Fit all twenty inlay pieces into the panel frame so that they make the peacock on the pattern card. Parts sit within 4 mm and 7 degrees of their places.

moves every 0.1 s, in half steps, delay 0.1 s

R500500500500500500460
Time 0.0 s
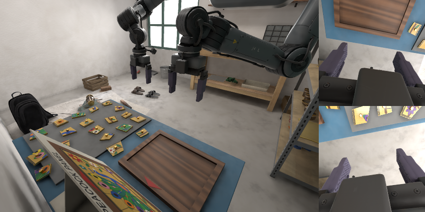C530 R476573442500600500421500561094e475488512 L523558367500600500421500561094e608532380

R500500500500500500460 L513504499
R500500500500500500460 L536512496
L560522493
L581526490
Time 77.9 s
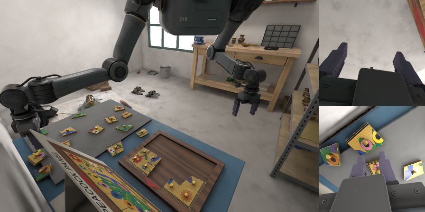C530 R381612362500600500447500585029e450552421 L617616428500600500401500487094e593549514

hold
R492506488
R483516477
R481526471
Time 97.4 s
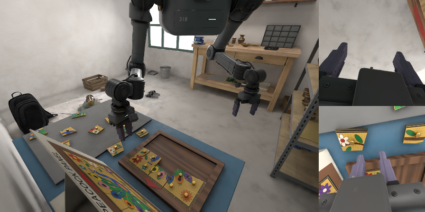C530 R463611375502600501561498579030e469562459 L617616428500600500401500487094e592549514

R414500560502516501500
R414500560500516500500
R416502560499516502500
R414502560501516503500
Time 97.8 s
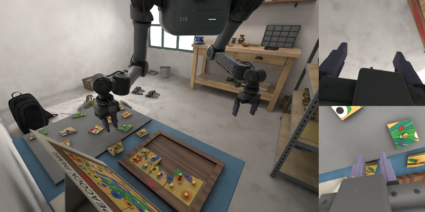C530 R444611389502600501570498571030e472562468 L617616428500600500401500487094e592549514

R414500560501518503500
R413500557499518502500
R414500558500516500500
R414500560500516500500
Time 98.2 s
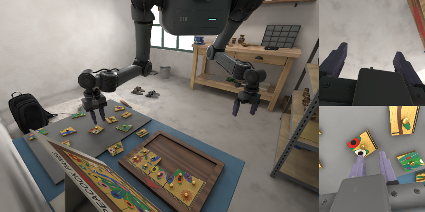C530 R425611402501600500579499561030e476562469 L617616428500600500401500487094e593549514

R412500559501516503500
R414500560501516503500
R414500560499516502500
R414500558500516500500
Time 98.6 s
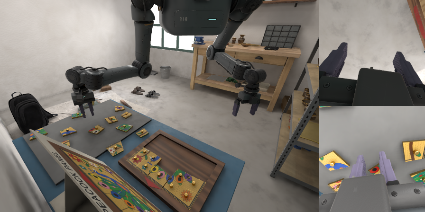C530 R405611416501600500586499551030e474562464 L617616428500600500401500487094e592549514

R418500555502516501500
R423500552501516503500
R440504542499514502500
R460508526499510502500
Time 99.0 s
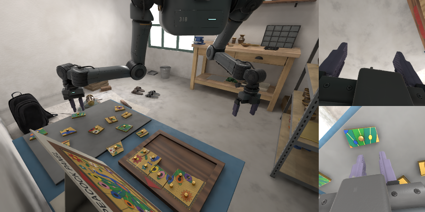C530 R387611429501600500592500540030e466562458 L617616428500600500401500487094e592549514

R482506513
hold
R500500500502500501500
hold
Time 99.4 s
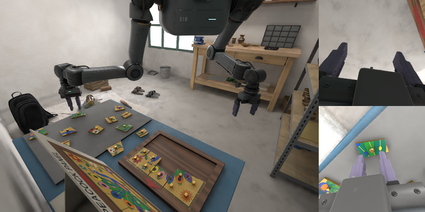C530 R382612433500600499593500536030e464562455 L617616428500600500401500487094e593549514

hold
R499512502
R498526506
R500534504
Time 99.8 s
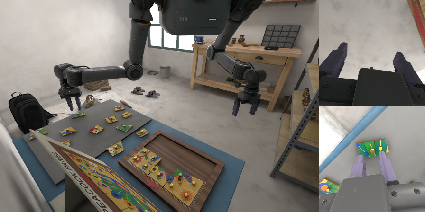C530 R382613433500600500593500536030e464562455 L617617428500600500401500487094e593549514

R500536500
R500530500
R500520500
hold
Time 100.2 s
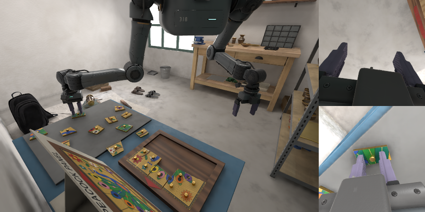C530 R382620433500600500593500536030e465562449 L617616428500600500401500487094e593549514

R500502500
R500500500500500500470
hold
hold
hold
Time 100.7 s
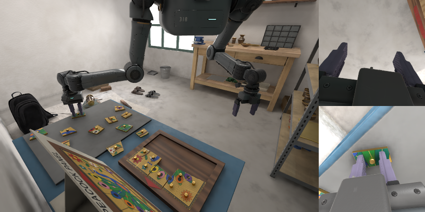C530 R382622434500600500593500536030e466562448 L617616428500600500401500487094e593549514

hold
hold
hold
hold
R501478498
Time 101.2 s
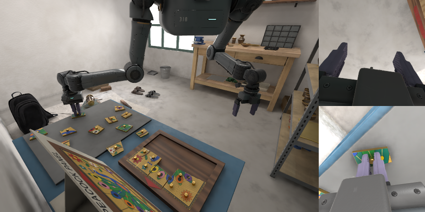C530 R382622434500600500593500536011e466562448 L617616428500600500401500487094e593549514

R509456493
R534454478500490500500
R562466459501480498500
R579480448501472498500
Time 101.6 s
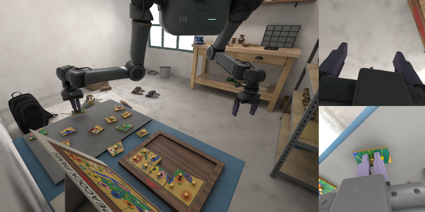C530 R387613430499600500591500541011e467562455 L616617428500600500401500487094e593549514

R580492445498466499500
R580498445498464499500
R580500445500464500500
R580500445500464500500
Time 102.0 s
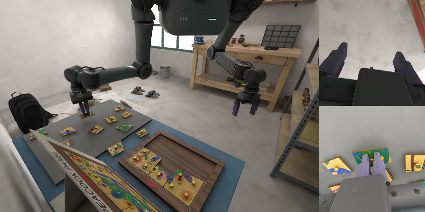C530 R405612417500600500578500563011e475563463 L617616428500600500401500487094e593549514

R580500445501464498500
R580500446499464497500
R579498444498464499500
R580498445500464500500
